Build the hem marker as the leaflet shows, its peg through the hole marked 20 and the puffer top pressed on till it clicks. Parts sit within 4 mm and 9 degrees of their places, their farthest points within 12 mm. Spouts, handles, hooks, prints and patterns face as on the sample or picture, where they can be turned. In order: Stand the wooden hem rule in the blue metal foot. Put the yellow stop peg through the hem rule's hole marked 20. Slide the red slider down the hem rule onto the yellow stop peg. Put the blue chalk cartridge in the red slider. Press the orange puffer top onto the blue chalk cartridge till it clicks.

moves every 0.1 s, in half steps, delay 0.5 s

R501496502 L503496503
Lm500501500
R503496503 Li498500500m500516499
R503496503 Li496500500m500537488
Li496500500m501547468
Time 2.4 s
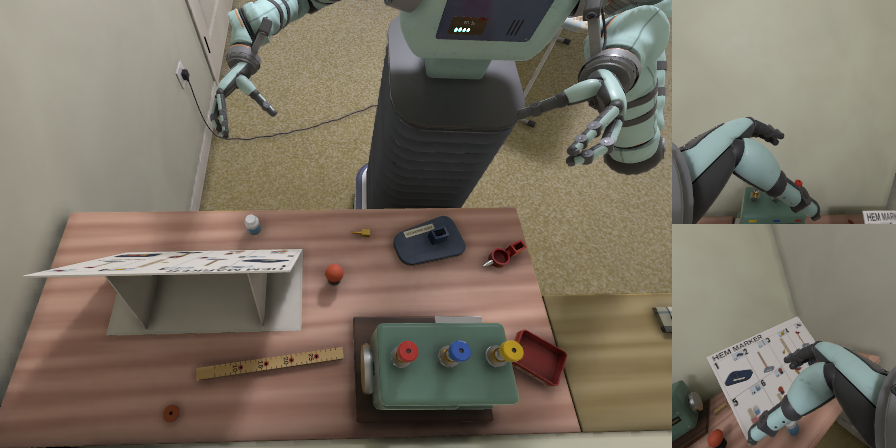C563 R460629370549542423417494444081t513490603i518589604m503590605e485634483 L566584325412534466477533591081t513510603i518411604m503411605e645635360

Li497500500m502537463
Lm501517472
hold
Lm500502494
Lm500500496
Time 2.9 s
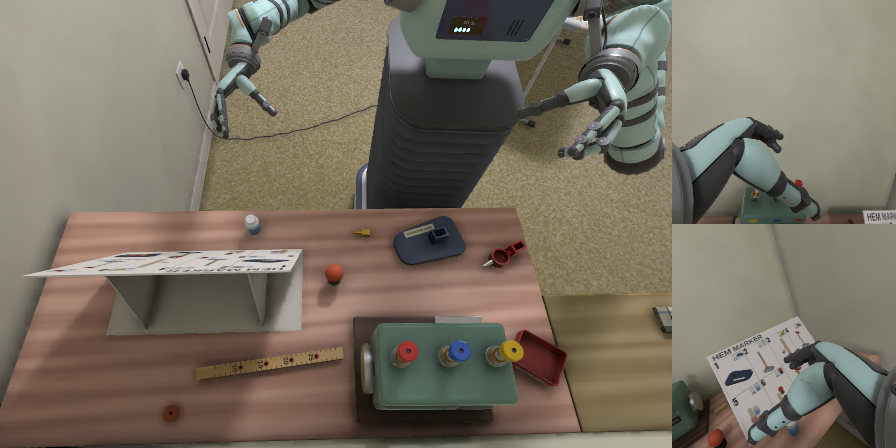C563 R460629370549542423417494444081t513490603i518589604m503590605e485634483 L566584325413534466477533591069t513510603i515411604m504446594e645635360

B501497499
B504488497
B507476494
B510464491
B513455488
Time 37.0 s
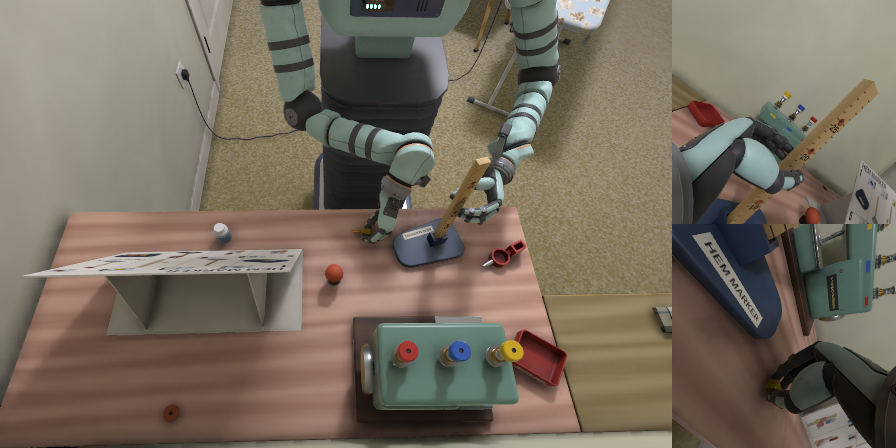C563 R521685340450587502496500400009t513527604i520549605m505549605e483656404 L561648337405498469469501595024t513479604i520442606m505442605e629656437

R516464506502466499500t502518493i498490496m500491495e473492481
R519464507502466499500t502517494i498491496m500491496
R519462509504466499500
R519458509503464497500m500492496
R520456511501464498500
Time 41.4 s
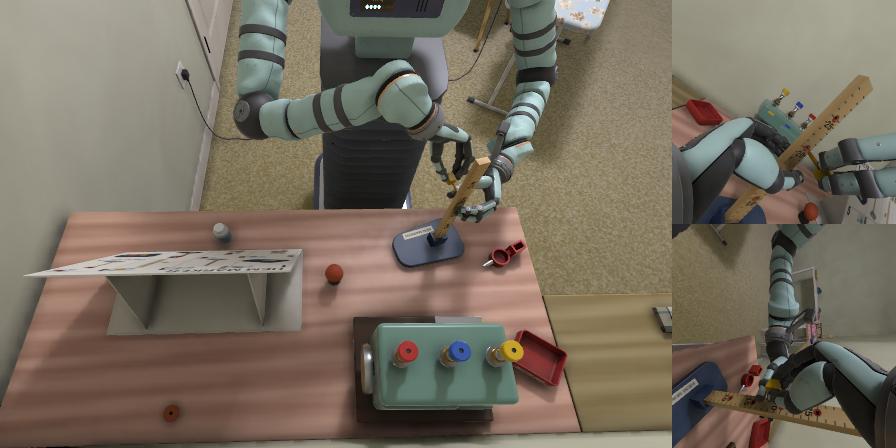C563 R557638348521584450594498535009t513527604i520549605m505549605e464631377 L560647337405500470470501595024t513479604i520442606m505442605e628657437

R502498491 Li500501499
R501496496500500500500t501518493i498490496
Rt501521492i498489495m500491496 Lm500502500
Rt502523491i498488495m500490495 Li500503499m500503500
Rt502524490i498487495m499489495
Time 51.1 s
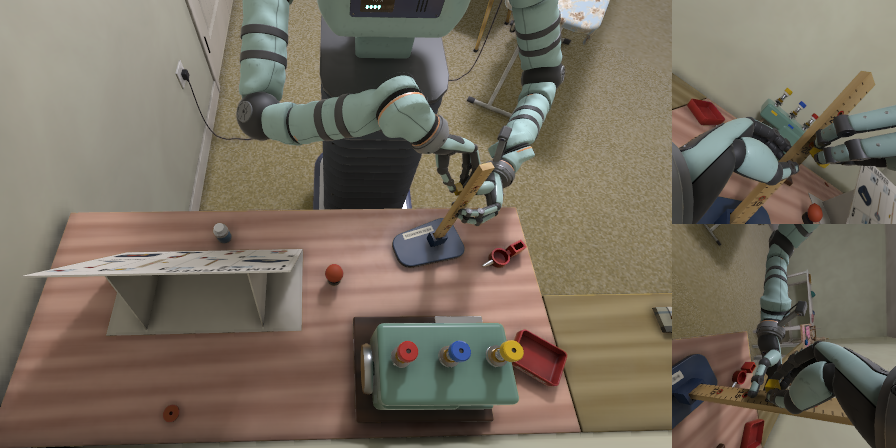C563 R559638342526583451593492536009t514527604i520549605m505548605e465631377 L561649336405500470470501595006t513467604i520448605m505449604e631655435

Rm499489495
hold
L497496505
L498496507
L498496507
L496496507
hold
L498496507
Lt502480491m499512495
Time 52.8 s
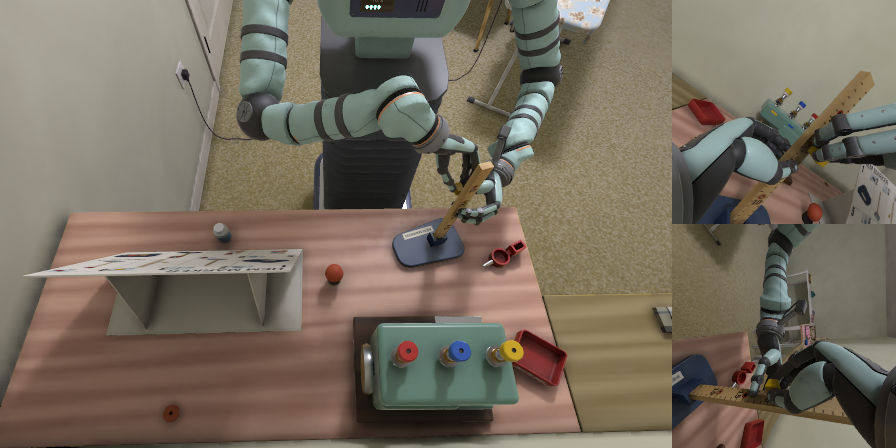C563 R559638342526584452593492536008t514527604i519549606m505548605e465631376 L561649337405500470470501595006t513466604i520447605m505447605e630656436

R498498501502500499500
hold
hold
hold
R500498500 L498496507
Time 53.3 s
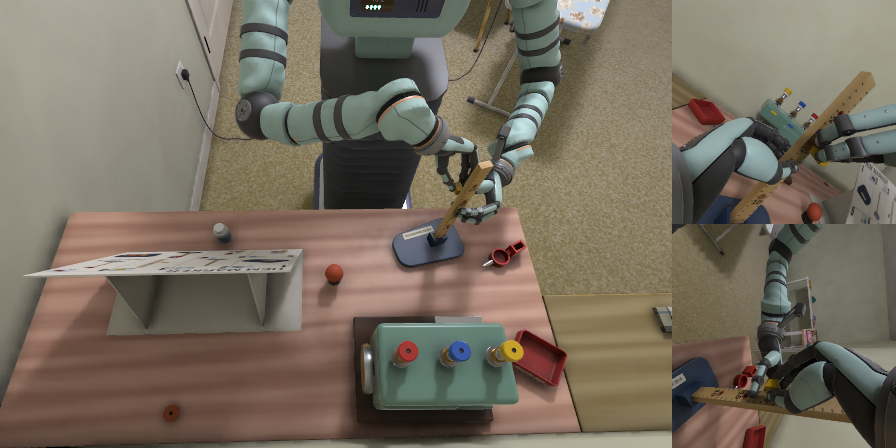C563 R558638342527585455591492540008t514527604i519549606m505548605e465630376 L561649337405500470470501595006t513466604i520447605m505447605e630656436

hold
hold
hold
Lt501481491i498513495m500513494
Rt500523490i498487494m499490495
hold
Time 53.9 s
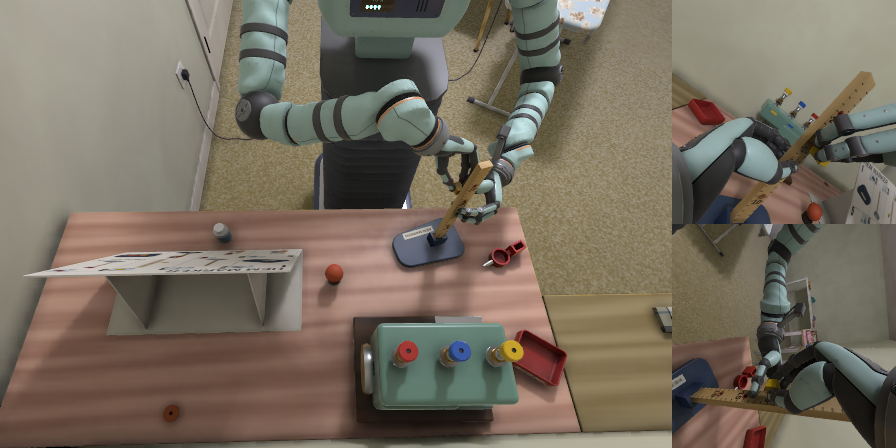C563 R558638342527585456591491540008t514527604i519549606m505548605e465630376 L561649337405500470470501595006t513466604i520447605m505447605e630656436

hold
R496498499t500519492i499489495m500492496 L497496503t501485493i498510496m499510495
R494498500t500516494i499490496m500493497 L494496502t501488495i498509497m499508496
R494498500t499514496i499491497m500494498 L494496500t500489496i499507498m499507497
R494498502t500512496i498492497 Lt500490496
R494498502t500512496 Lt500491496
Rt500509497i498494498m500495498 L496498501t501491497i499506499m500506498
Rt500507498m500496498 Lt501491497
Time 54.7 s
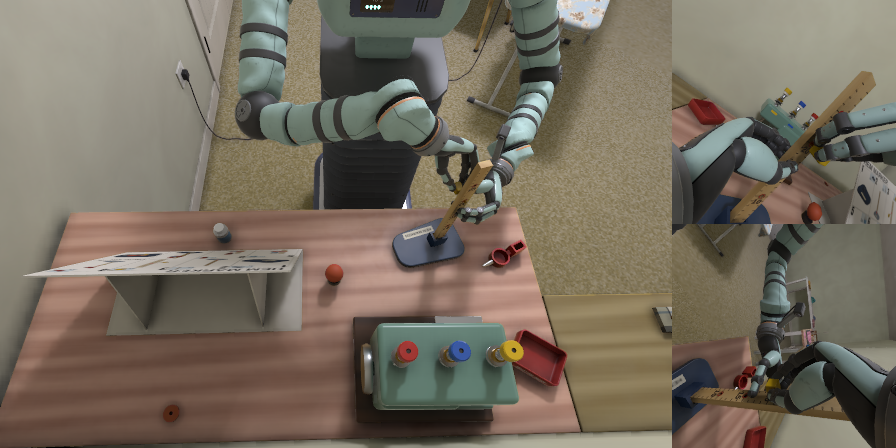C563 R558637342527585456591491540008t513528604i520549605m505549605e465630376 L561649337405500470470501595006t513466604i519447605m506448604e630656436

Rt500506498i499495498 Lt500491497i499505498m500505498
Rt500505499i500496499m500497499 Lt500494498i500504499m500504499
Rt500502500i500499500m500499500 Lt500498499i500501499m500501499
R498498501501500502500t501500500i500501500m500501500 Lt500501500i500499500m500499500
Rt500499500i500501500m500501500 Lt500501500i500499500m500499500
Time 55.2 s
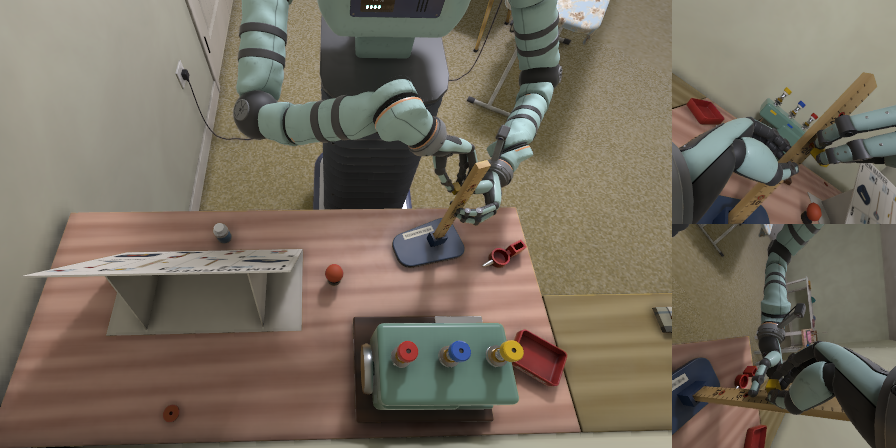C563 R557638342527585456591491540010t512527604i520549605m505549605e464630376 L561649336405500470470501595007t513468604i519448605m506448604e630656436

R497496503t500498500i500502500m500502500 Lt500502500i500498500m500498500
R494488508503502495500t500498500i500503500m500502500 Lt500503500i500498500m500498500
R489480514504508493500t500495500i500507500m500508500 L501496502501500498500t500508500i500494500m500494500
R484478517509514487500t500492500i500510500m500511500e486518517 L513498509t500514500i500489500m500489500
R484482515513520481500m500509500 L531500514501498496500t500518500i500485500m500485500
R485488513515522479500t500496500 L556506521501498489500i501490500m500489501
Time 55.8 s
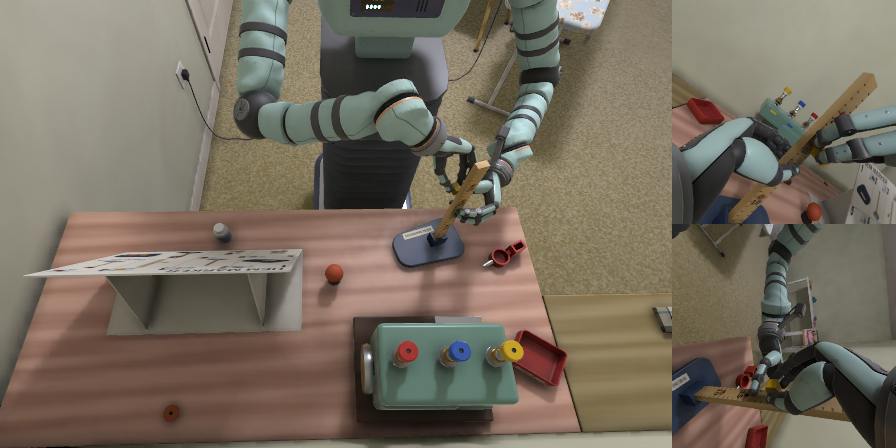C563 R557637342527586456592492539014t512525604i520551606m505551606e464629375 L560649336405500470470501595011t513470604i519446605m506446604e630656436

R484490509515522479500 L576514525504498484500m500495501
R483488507515522479500 L585520520506496479500
R483488505515522479500 L586524514507494475500
R480484502515522479500 L585526504508494472500
R477480499515524479500 L583528492510492472500
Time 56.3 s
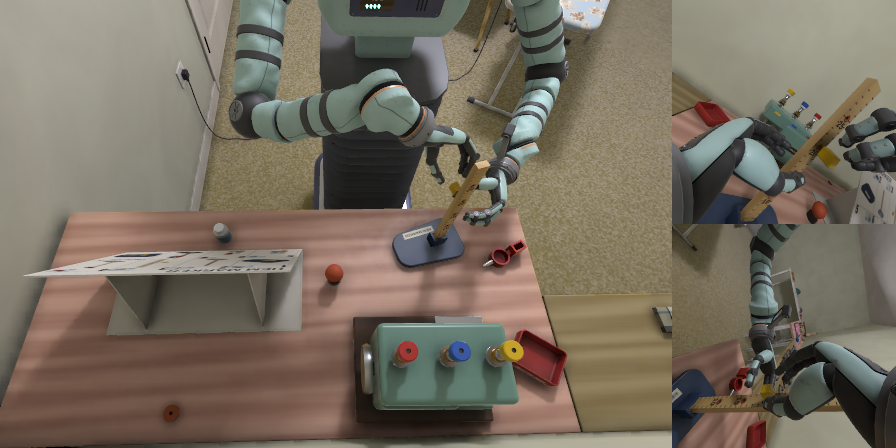C563 R554634345532586460594476524032t512517604i520561606m505562606e460635380 L568651339405505469469501595042t513487604i519432605m506432605e637651439

R474474495515524479500 L580532482512490471500
R473470494515522479500 L576536475512492471500
R470468492515522479500 L570542475513492473500
R469464488515522479500e499516517 L561546480511492476500
R467460487514522477500e502514514 L547544488510494478500
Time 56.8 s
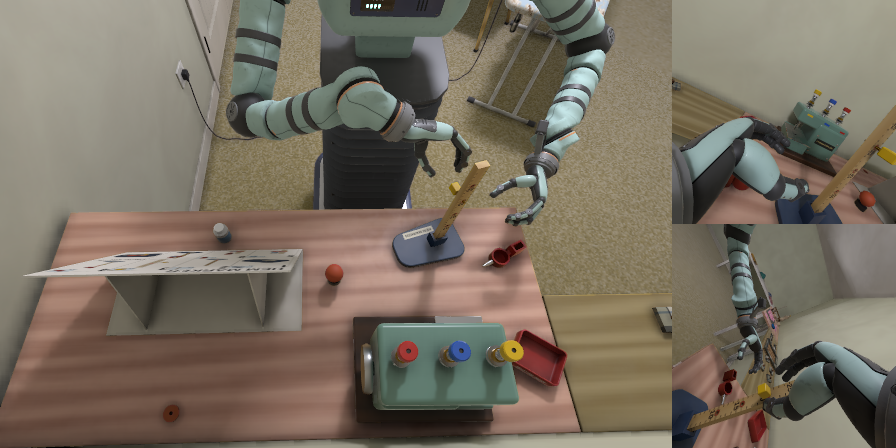C563 R549630346541584464590456499033t512517604i520562606m505562606e456642388 L592659341411529465464501593047t513490604i520431605m506431605e653635443

R466458485514522477500e501510510 L532540495507494483500
R468462483514522477500 L514530498505496490500
R470466482514522477500 L502518499
R472474483515522479500 L496508501
R477478486515522479500 L496500501499500498500
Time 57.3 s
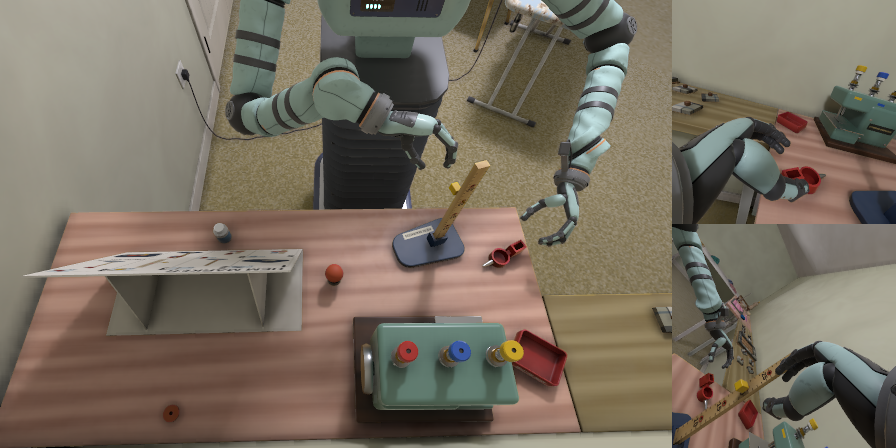C563 R542621342551579466576440473033t512517604i520562606m505562606e454646393 L611672335423553464458500591047t513490604i520431605m506431605e657629439

R483484491514522477500
R485490492513520479500
R490492495509518483500
R496496499508514485500
R496498501507510489500
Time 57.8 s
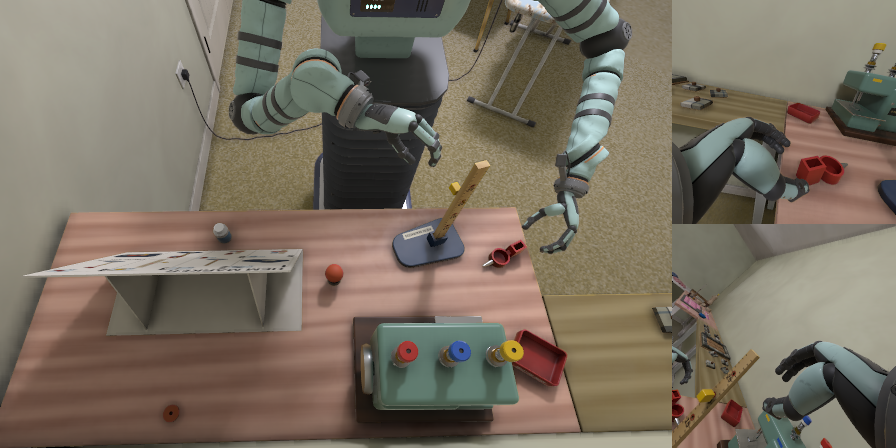C563 R534613337560573466554432450033t512517604i520562606m505562606e456649396 L613678334426557464457500590047t513490604i520431605m506431605e655632438

R496498501505506494500e502502506
hold
hold
hold
hold
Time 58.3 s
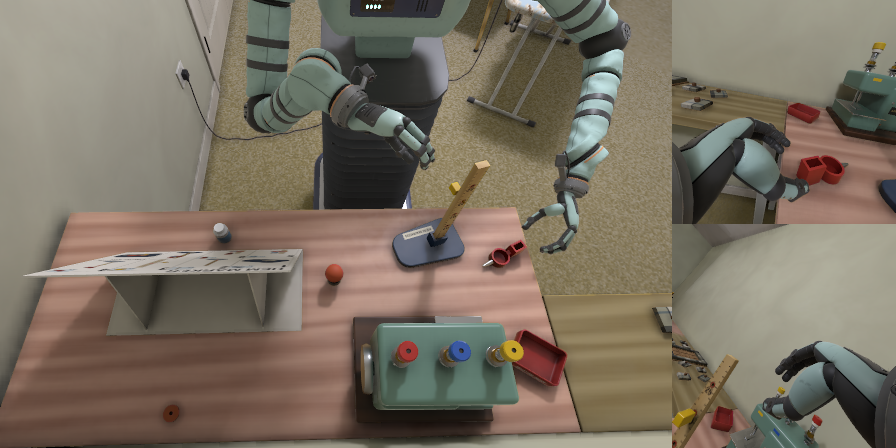C563 R533611336565566464535431437033t512517604i520562606m505562606e462654401 L613677334426557464457500590047t513490604i520431605m506431605e655632438

hold
L487500498501498502500t500494500i500505500m500505500
L473504494
L467512487i500505500m500505500
L466518483t500496500i500505500m500506500
L473516487t500497500i500505500m500505500
L484508494499498498500t500497500i500505500m500506500
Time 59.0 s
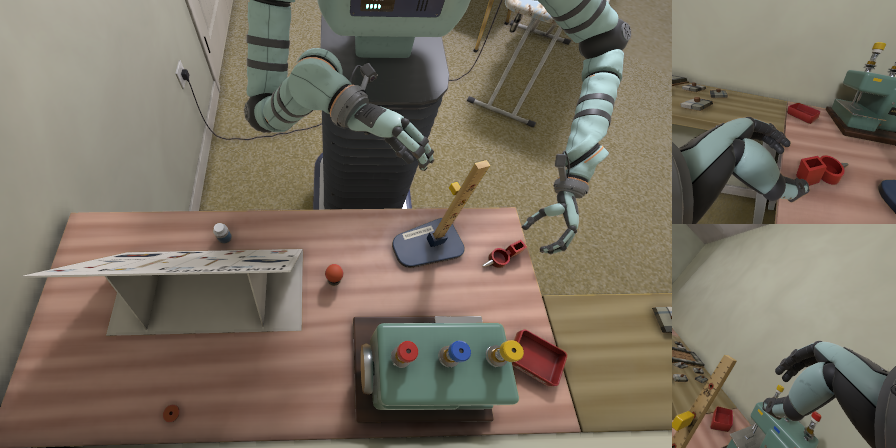C563 R533611336566566463534431436033t512517604i520562606m505562606e462654401 L612678334426557464457500590047t513490604i520431605m506431605e654634438

L491502498t500497500i500504500m500506500
L496498501t500497500i500504500m500506500
Lt500496500i500504500m500506500
Li500504500m500506500
Lt500496500i500504500m500506500
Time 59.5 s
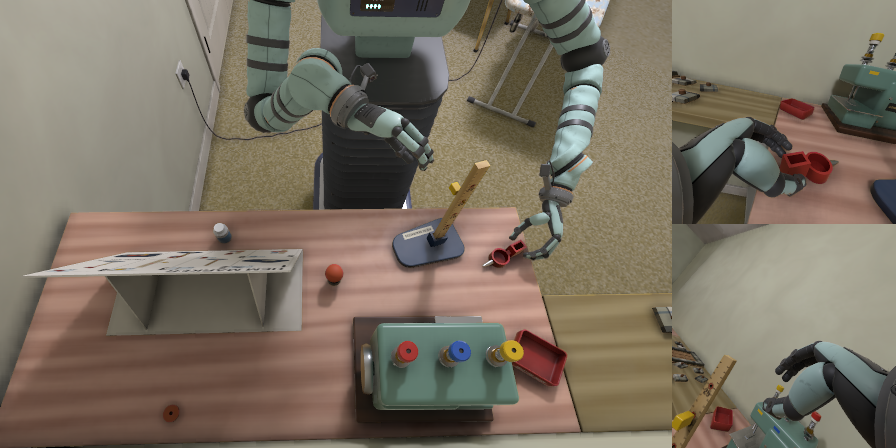C563 R532612335566566463534431436033t512517604i520562606m505562606e462654401 L605682330426557464456500590031t513483604i520439605m506440605e647642436

Lt499496500i500504500
Lt499501500i500505500m499500499
Li500505500
Li500503500
Lt501490498i499502499m500506498
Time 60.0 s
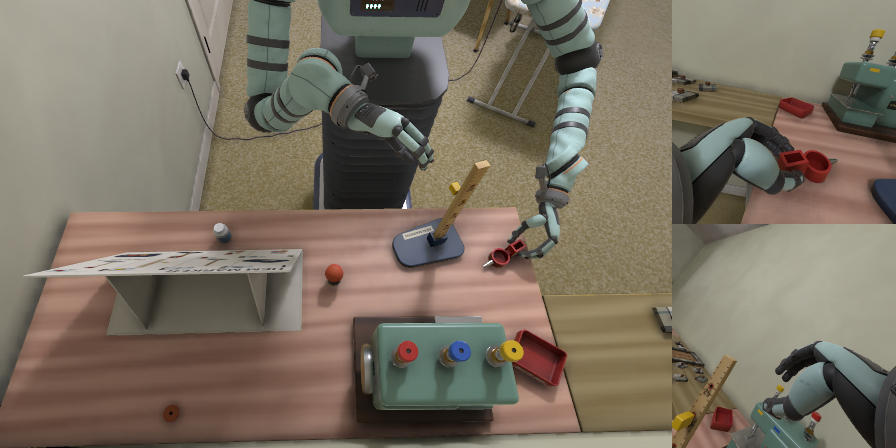C563 R533611336566566463534431436033t512517604i520562606m505562606e462654401 L604682330427557463455500589020t513479604i520445605m506448606e646643436

L499494502t501482496i499504498m500509497
L494478502500502500500t502477493i498507497m500511496
L488456502500504500500t502479494
L473430502500506500500t501480494i498509497
L462410499498506501500
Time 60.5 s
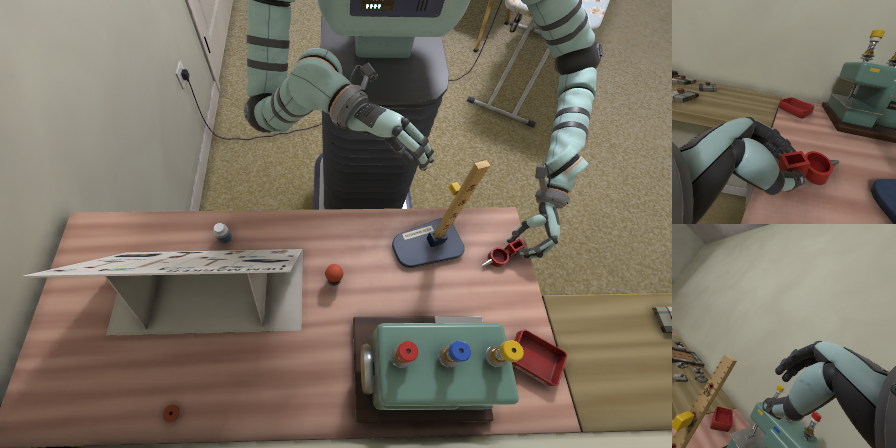C563 R533611336566566463534431436033t512517604i520562606m505562606e462654401 L604682330427557463455500589019t513481605i521450606m505449605e646643436

L455402497497506503500
L453402495497508503500e510484470
L452402494499508502500e509482462
L452404494497506505500e504486457
L452404492497504505500
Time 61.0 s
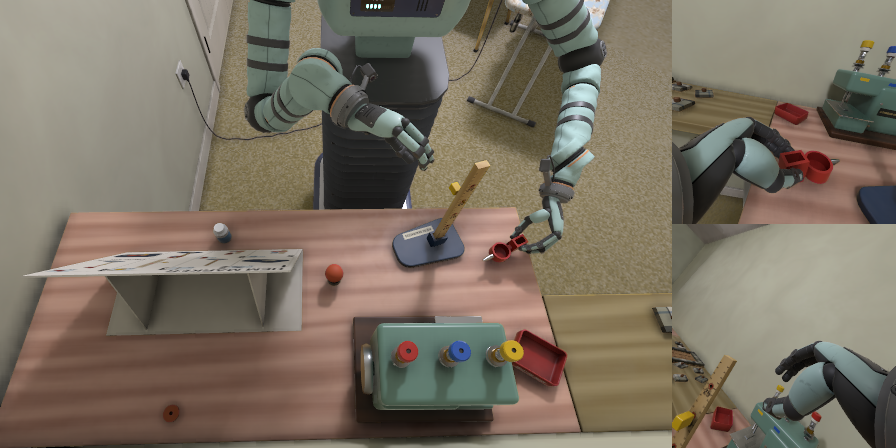C563 R533611336566566463534431436033t512517604i520562606m505562606e462654401 L600671330425557466458500591015t513477605i520449605m506450605e648641436

L452404492497502505500
L451402490495502506500
L451404490495502506500
L452404492497500505500
L451406496497500505500
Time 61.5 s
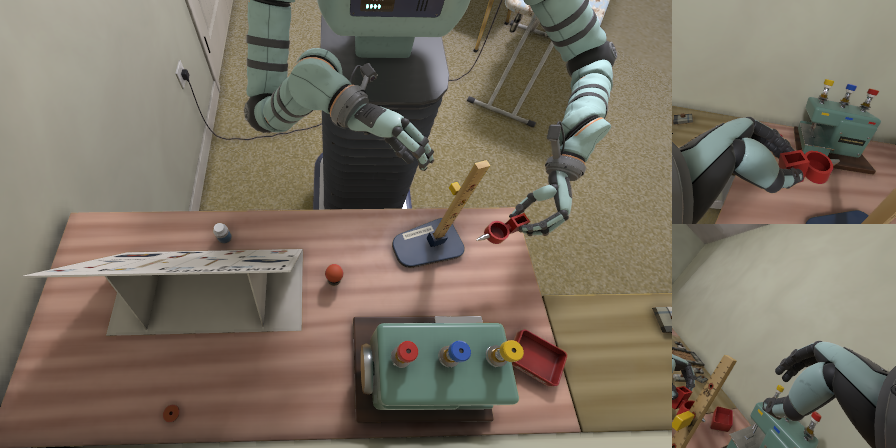C563 R533612335566566463534431436033t512517604i520562606m505562606e462654401 L588645328422554469463500593015t513477605i520449605m506450605e649638425

L447410510498502501500
L445418527501504496500i499508497m498511495
L452444542504506493500
L462470547506510492500
L475492537506510492500
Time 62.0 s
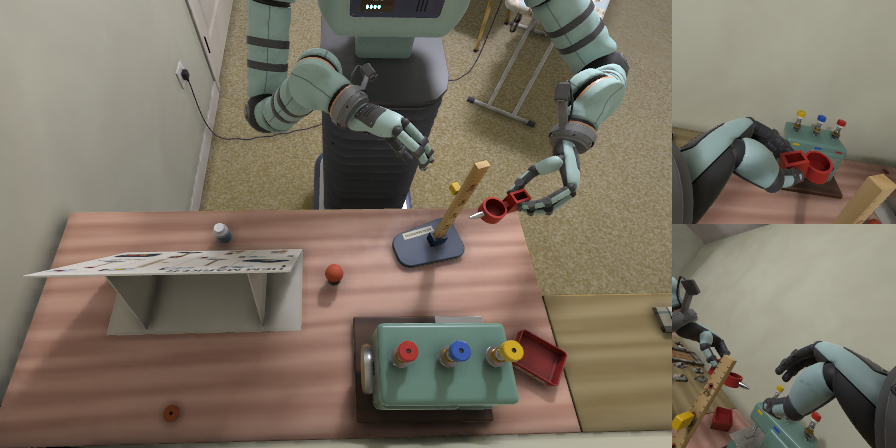C563 R533611336566566463534431436033t512517604i520562606m505562606e462654401 L575619325419550468464501593015t513477605i520449605m506450605e646632408

L487504521
L495504510501504498500
hold
hold
hold
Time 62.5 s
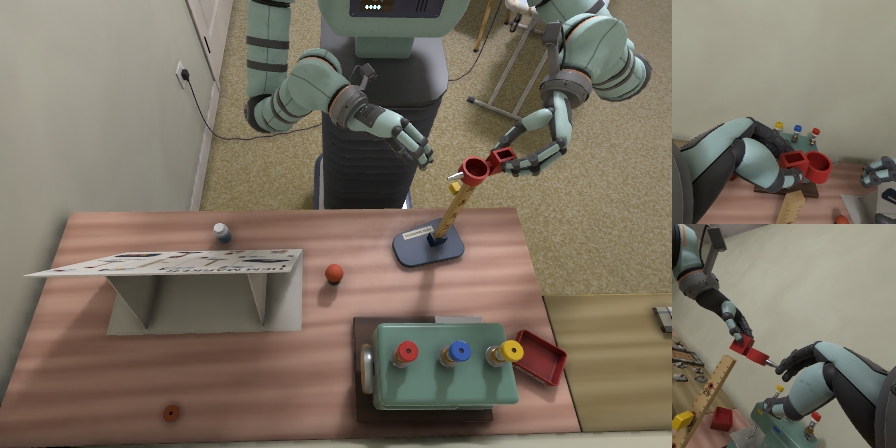C563 R532611336566566463534431436033t512517604i520562606m505562606e462654401 L562605333421555474469500595015t513477605i520449605m504450605e645622397

hold
hold
hold
L497502503493498498500
L497506503489498497500
L497508503493500496500
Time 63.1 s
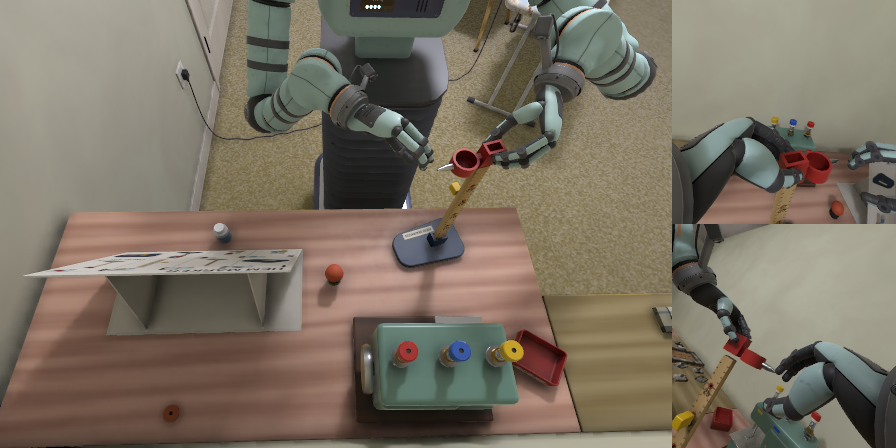C563 R532611336566566463534431436033t512517604i520562606m505562606e462654401 L561606335421556476471500596015t513477605i520449605m504450605e645622397

L497508503498500499500
L499510502t500481494
L499512502
L499508502
hold
hold
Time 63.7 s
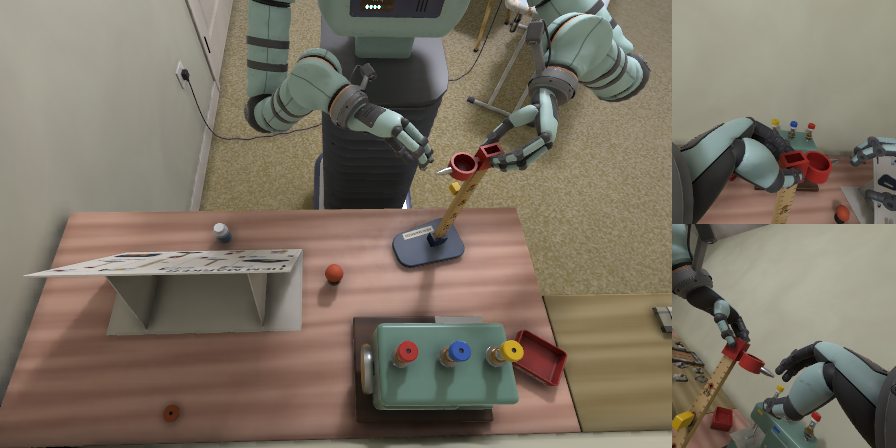C563 R532611336566566463534431436033t512517604i520562606m505562606e462654401 L561608335422557473470505595015t513477605i520449605m504450605e644625399

hold
L499506502
L499516502
L499532502
L496546501499502498500
L496554501
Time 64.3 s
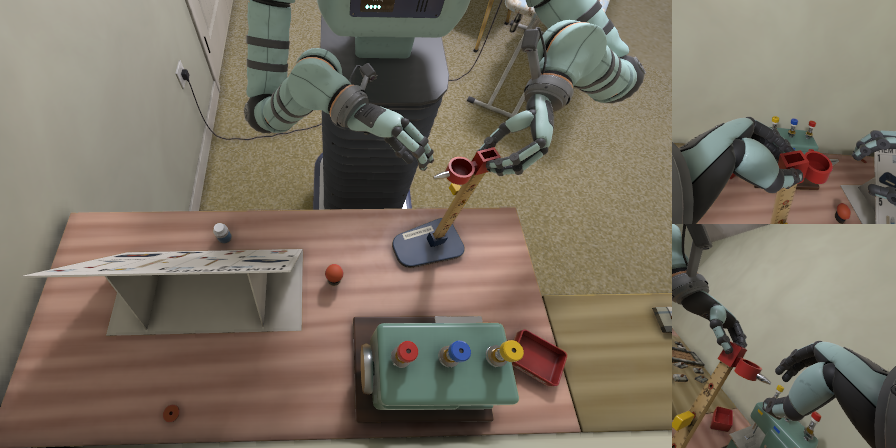C563 R532611336566566463534431436033t512517604i520562606m505562606e462654401 L561611335422556473470505595015t513477605i520449605m504450605e644627400

L496558501
L496554501
L499546502
L499532502
L496520501
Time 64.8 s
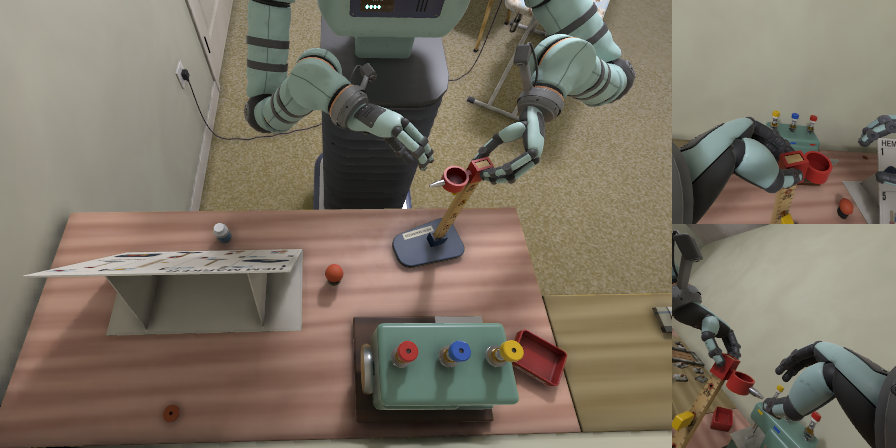C563 R532611336566566463534431436033t512517604i520562606m505562606e462654401 L561620335422557473471506596015t513477605i520449605m504450605e643633405

hold
L499500502
Lt499481494i499507498m501511495
hold
hold
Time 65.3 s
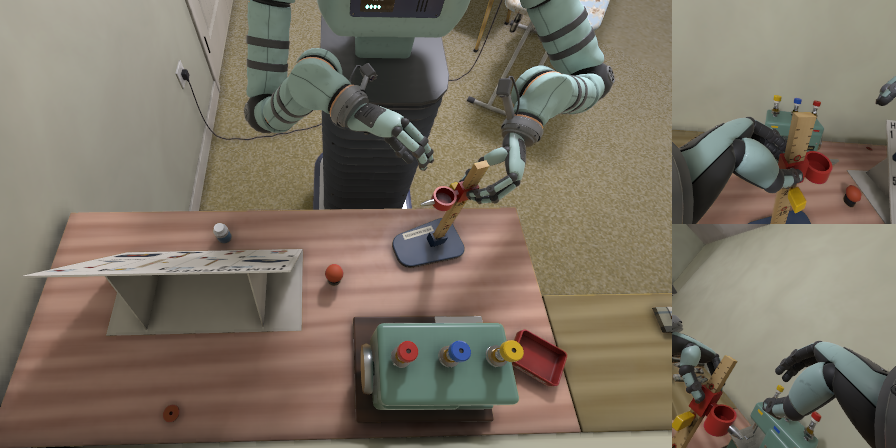C563 R532611336566566463534431436033t512517604i520562606m505562606e462654401 L560633335422557473471506596015t513477605i520449605m504450605e641640412

R496500501503506497500t501495500i500505500m500505500e499502504 L498498501501502498500t499490498i500504499m499506498
R487506498508512491500t501489500i500510500m500510500e493504511 Lt499500500i500500499m499500500
R464522492513518488500t500489500i500510500m500510500e478510525 Lt500501500i500499500m499499500
R439538485517522487500 Lt500501500i499498500m499498500
R420546484516522485500 Lt499502500i500498500m499498500
